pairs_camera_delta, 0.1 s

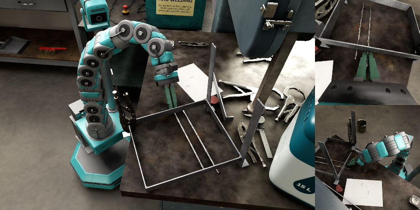R 60 17 894, 22 97 8, -94 23 -23, 6. Camera 1637, 1 -69 -73

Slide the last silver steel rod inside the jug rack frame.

position x=+0 y=+0 z=+1 grip=+20
